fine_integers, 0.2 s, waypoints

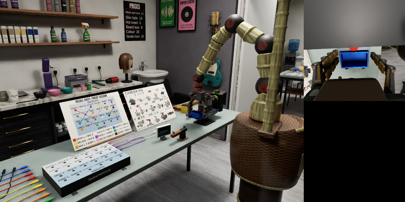R 494 -63 88, 0 0 -100, -99 11 0, 106. Base. Camera -240 1341 629, 61 -74 -27, -77 -64 -1
49391,-6253,8841,20922,-23391,-22,10639,0,0,0

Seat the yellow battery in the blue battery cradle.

49365,-6336,8834,20962,-23395,67,10637,4,7,-6
